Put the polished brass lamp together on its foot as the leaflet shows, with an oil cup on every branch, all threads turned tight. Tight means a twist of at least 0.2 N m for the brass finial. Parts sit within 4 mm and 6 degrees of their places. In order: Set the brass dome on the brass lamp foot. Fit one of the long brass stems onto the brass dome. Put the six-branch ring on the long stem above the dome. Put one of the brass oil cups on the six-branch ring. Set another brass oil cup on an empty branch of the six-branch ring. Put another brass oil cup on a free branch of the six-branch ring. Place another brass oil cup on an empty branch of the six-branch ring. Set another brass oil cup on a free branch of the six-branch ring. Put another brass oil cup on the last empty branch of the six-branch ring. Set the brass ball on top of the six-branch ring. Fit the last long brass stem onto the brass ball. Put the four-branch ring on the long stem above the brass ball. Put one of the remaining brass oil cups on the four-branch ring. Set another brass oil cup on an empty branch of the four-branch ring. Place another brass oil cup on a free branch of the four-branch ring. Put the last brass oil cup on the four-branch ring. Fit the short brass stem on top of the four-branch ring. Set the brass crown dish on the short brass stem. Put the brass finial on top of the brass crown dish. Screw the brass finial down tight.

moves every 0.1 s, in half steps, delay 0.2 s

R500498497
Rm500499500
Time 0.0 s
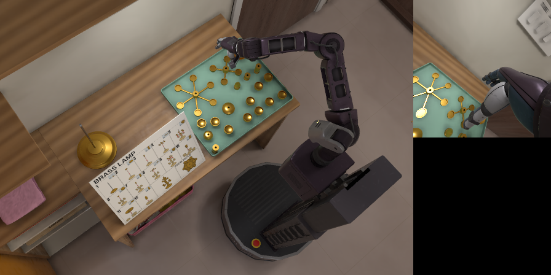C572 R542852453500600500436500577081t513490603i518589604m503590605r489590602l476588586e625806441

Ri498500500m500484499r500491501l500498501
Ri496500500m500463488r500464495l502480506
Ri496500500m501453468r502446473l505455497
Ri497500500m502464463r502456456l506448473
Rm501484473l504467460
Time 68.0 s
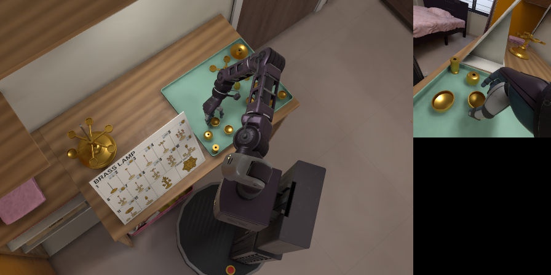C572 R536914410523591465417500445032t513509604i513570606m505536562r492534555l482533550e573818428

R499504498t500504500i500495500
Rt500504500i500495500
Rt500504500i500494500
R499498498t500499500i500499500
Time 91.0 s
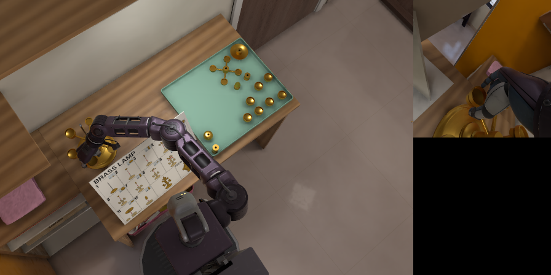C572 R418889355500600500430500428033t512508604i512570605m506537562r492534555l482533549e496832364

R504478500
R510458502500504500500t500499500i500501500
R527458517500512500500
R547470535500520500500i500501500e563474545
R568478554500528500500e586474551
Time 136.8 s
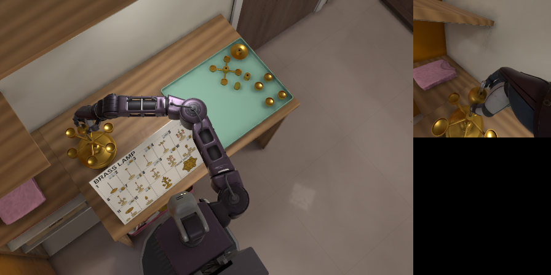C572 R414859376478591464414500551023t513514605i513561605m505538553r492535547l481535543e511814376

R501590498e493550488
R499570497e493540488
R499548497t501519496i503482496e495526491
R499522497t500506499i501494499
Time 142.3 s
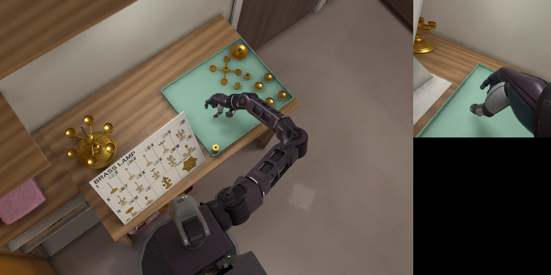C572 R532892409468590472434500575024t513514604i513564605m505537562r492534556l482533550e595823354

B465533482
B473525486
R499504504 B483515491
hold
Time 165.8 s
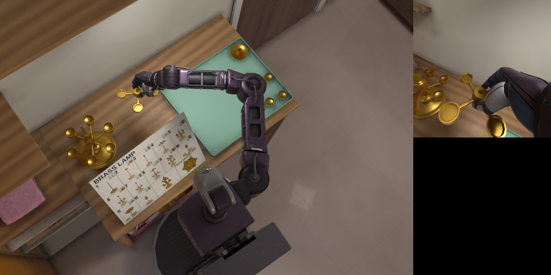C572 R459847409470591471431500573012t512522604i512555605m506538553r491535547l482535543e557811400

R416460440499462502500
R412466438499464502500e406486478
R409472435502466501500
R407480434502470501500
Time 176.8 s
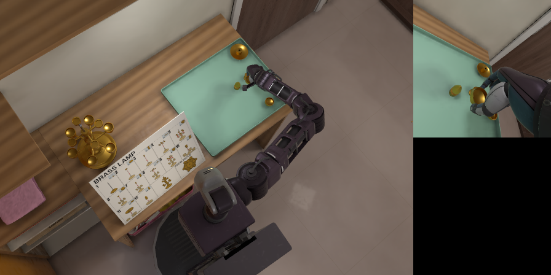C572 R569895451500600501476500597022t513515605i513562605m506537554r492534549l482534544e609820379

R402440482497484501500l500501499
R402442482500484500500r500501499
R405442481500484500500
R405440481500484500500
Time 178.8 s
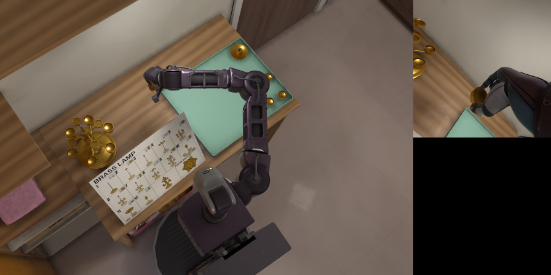C572 R473847414500600500426500567021t513516604i512561605m506538553r492536547l482535543e558806399

R427498412500484500500e426470487
R427498412500484500500e422480483
R427498412499484502500e424490479
R427498412499484502500
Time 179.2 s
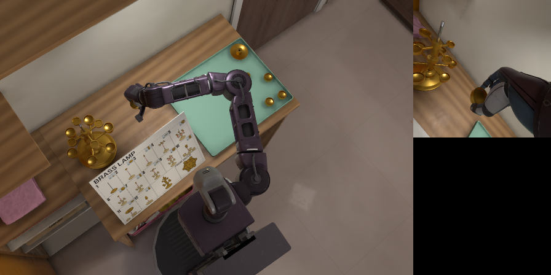C572 R457847396500600500419500558021t513516604i512561605m506538553r492536547l482535543e543802398

R427500412500484500500
R427498412500484500500
R427498412500484500500
R426498414502484501500e419496451
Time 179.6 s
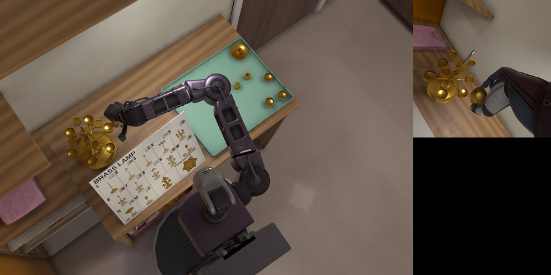C572 R442847377500600500413500548021t513516604i512561605m506538553r492536547l482535543e526801392

R424500417501484503500
R419498424499484502500
R421500447499486502500
R423500481499486502500
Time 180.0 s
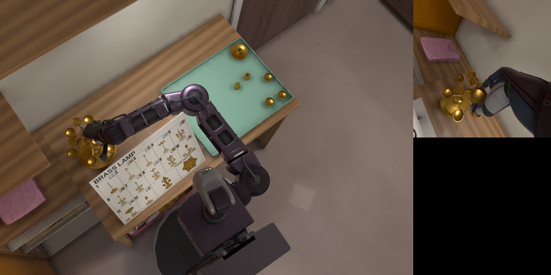C572 R427847360500600500407500538021t513516604i512561605m506538553r492536547l482535543e509801382

R431502520501486503500
R439506555501486503500
R454516564502488501500
R469526556502492501500
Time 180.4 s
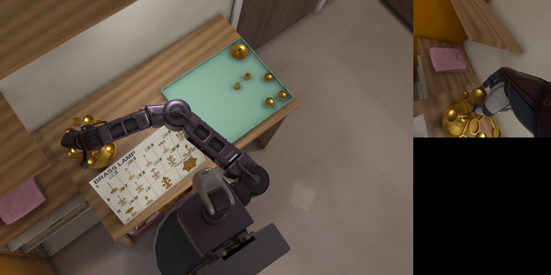C572 R410847355500600500404500528021t513516604i512561605m506538553r492536547l482535543e497805370

R484536534501496503500
R494542517501498503500
R499534506
hold
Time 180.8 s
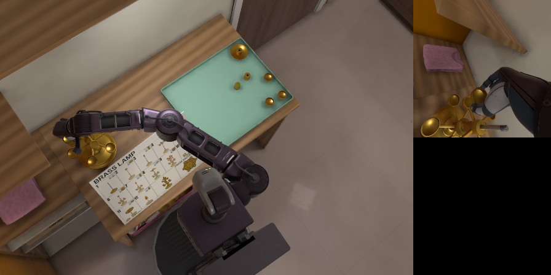C572 R403853365500600500402500522021t513516604i512561605m506538553r492536547l482535543e493811364

hold
hold
R503500499
hold
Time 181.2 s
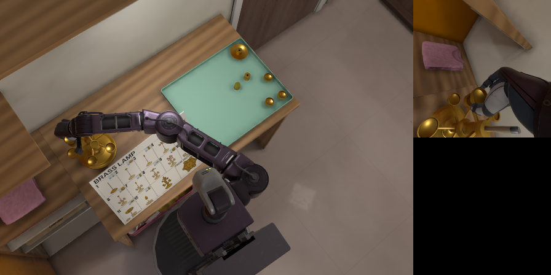C572 R402857366500600500402500521021t513516604i512561605m506538553r492536547l482535543e493813364

R502504496
R503510495
R503514493
R504516497t500512498i502487497
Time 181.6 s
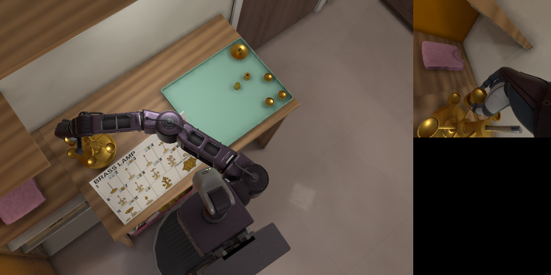C572 R402858366500600500402500521021t513516604i512561605m506538553r492536547l482535543e493814365

R501512498t500504499i501496499
R501506498t500499500i500501500
Rt500497500i499503500
Rt500495500i499505500
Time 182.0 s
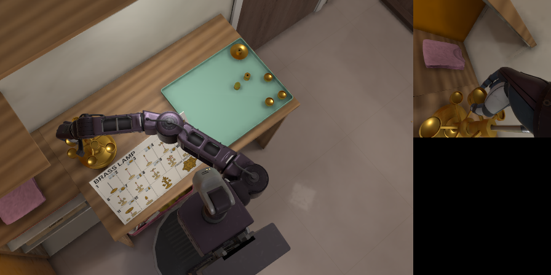C572 R403861365500600500402500521023t513514604i513563605m506538553r492536547l482535543e493816365

Rt500492500i500508500m500499504r500500503l501498502
Rt500495500m500498506r500499503l500499502
Rt500498500i501503500m500498506r500498506l500498505
Rm500500505r500500504l500499503
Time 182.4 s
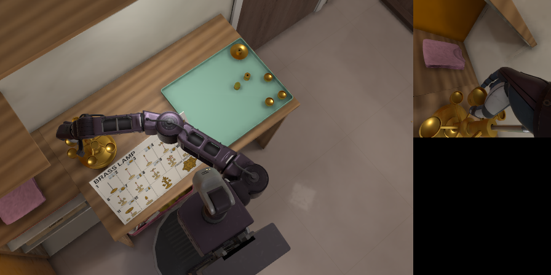C572 R403861365500600500402500521032t513509604i512569605m506537555r492536548l482534544e493816365

Rm499500504r500500503
R504500497r500500502l500500501
Rr500499503l500500501
Rr500500502
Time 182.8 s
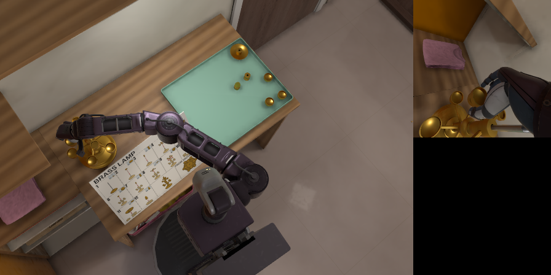C572 R403862365500600500402500521033t513508604i513571605m505536562r492534553l482533547e493816365

Rr500500501l501500502
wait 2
R504476497l500500501
R506458492500502500500t500499500i500501500
R519458478500508500500
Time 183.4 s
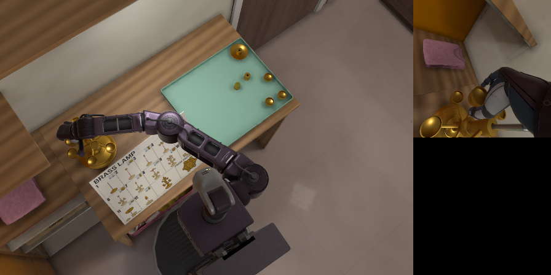C572 R403861365500600500402500521033t513508604i513571605m505536562r492534555l482533550e493815366

R534474465498514499500e521474530
R559484468498526499500t500499500e535474543
R579490478497534501500e547472551
R591494503497538501500
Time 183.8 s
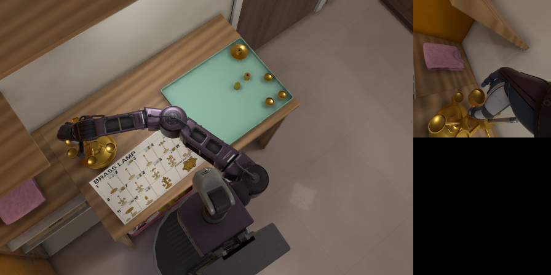C572 R407855361500600500404500526034t513507604i513571605m505536562r492534555l482533550e496811369

R592494530496538500500e559470552
R589496555496538500500e566464551
R584500571497534501500e570452544
R581500581498534499500e572466541
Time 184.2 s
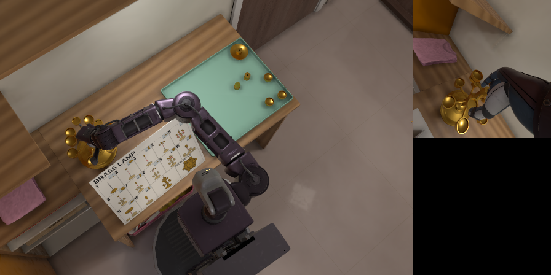C572 R424853362498600498414499550034t513507604i513571605m505536562r492534555l482533550e507805381

R580498582496532498500e570472535
R578500583497532501500e572470530
R576500582497532501500e572476525
R576498582497532501500
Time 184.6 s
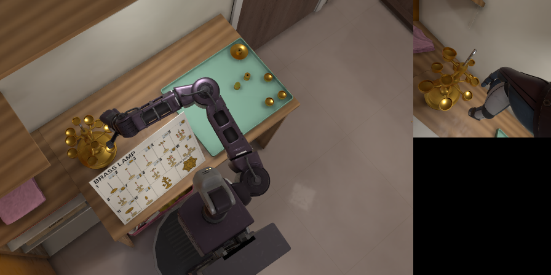C572 R441853378496600497428500570034t513507604i513571605m505536562r492534555l482533550e522798390

R577498581500532500500
R577500581500532500500e566482514
R575500580499530502500e565478508
R574498582499532502500e565492508
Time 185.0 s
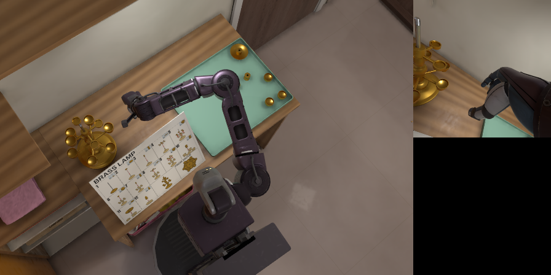C572 R457853397494600496446500584034t513507604i513571605m505536562r492534555l482533550e537796395

R577498581499532502500e563504508
R579500577499532502500e562504505
R583504573502532501500
R586510565502534501500
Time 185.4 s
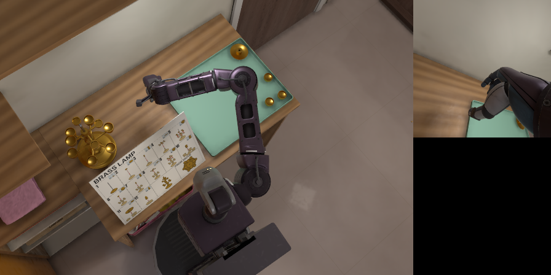C572 R475853417491600497470500595034t513507604i513571605m505536562r492534555l482533550e554794397

R592518557501536503500
R598524546501536503500e566516496
R601530535499534502500e568516492
R602534522499534502500e567520490
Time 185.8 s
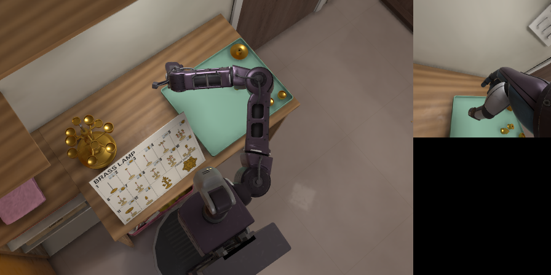C572 R491855429489599499491500600034t513507604i513571605m505536562r492534555l482533550e564797398

R603540511501534503500e569524486
R603544502502532501500
R601544497502532501500
R602546495501532503500
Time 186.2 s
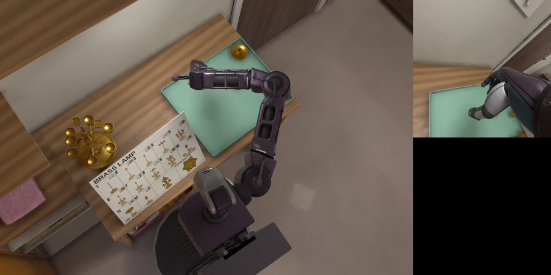C572 R512863436487599502516500599034t513507604i513571605m505536562r492534555l482533550e578801396

R602548495501532503500
R600546494501532503500
R598546493502532501500
R601548493502530501500
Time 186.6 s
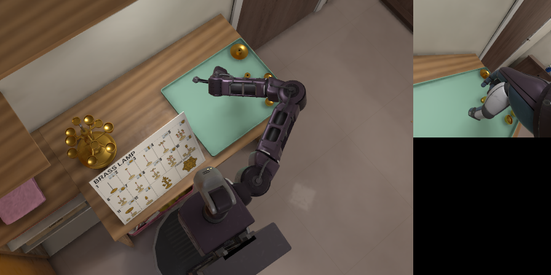C572 R534872436485599506538500592034t513507604i513571605m505536562r492534555l482533550e592807391

R600548494502530501500
R602546495502532501500
R600546494502532501500
R600546494502532501500
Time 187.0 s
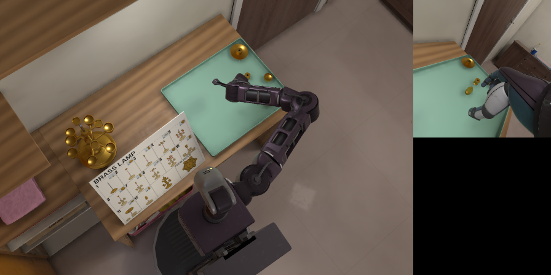C572 R558884435486598511560500580034t513507604i513571605m505536562r492534555l482533550e606813383

R602548495502532501500
R599548496502532501500
R597550495502530501500
R586554496502526501500
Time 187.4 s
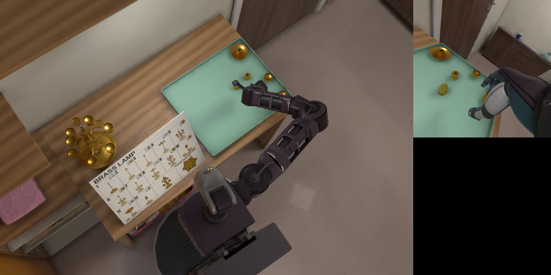C572 R577893435487598514575500566034t513507604i513571605m505536562r492534555l482533550e611815378

R571556496502522501500
R541552497502514501500
R514542498
R501524498
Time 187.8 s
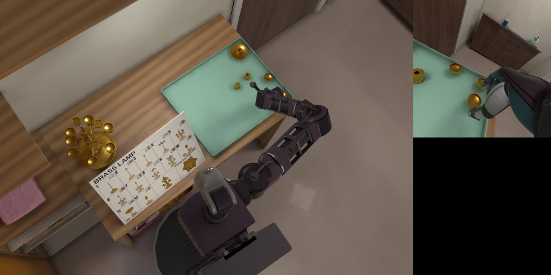C572 R595904435489598517587501550034t513507604i513571605m505536562r492534555l482533550e613817376

hold
hold
hold
hold
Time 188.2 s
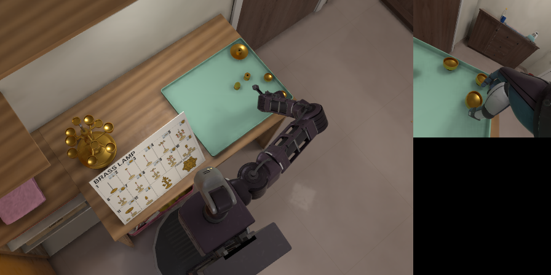C572 R598910435489598518588501548034t513507604i513571605m505536562r492534555l482533550e610819378

hold
R496498500
hold
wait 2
R497512501
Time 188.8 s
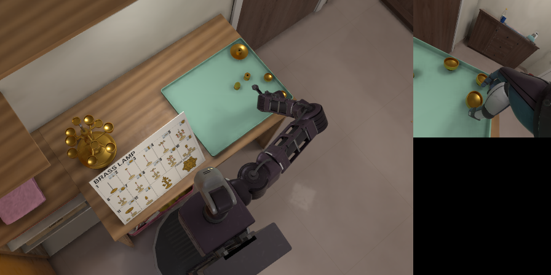C572 R597910435490598518588500548034t513507604i513571605m505536562r492534555l482533550e610819378

R496526500t500505500i500495500e487520509
R496530500
R498524499t500505500i500495500
R498512499t500504500i500495500
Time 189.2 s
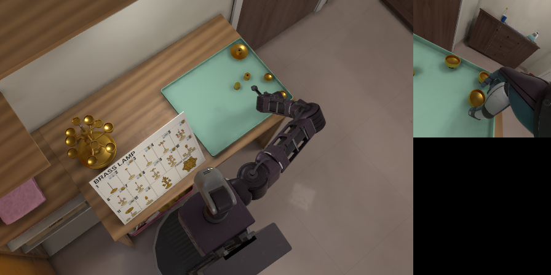C572 R597915435490598518588500548030t513510604i513568605m505536562r492534555l482533550e608822380

Rt500504500i500495500
Rt500504500i500495500
Rt500504500i500495500
Rt500501500i500499500
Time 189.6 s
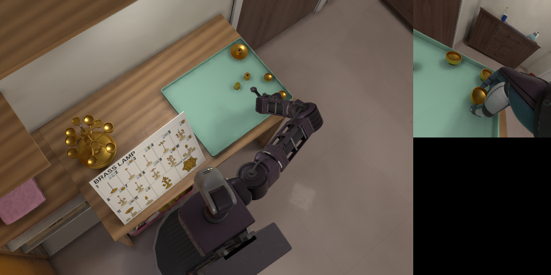C572 R597916435490598518588500548023t513514604i513563605m505536562r492534555l482533550e607823380

Rt500507499i500493499m500500499r500500499l500500499
Rt501513498i501487497m501500497r500500497l500500498
Rt501516497i502483496
Rm500500497l501500498
R501484498t501517496i502483496m500500497r499500498l501501498
R498462499r499500498
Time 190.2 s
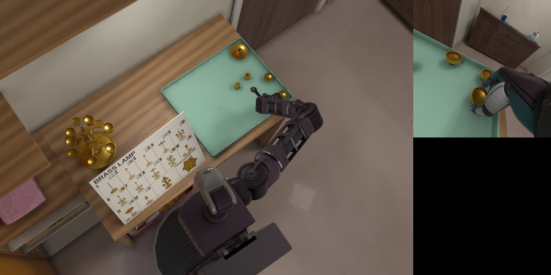C572 R597916435490598518588501548021t513516604i513562605m505536560r492534553l482533549e607823380

R486444498500498500500m500500497r500500498l500500498
R465436494501492498500r500500498l500500498
R437442492501482498500
R410458493500476500500m500501498r500500498l500500498
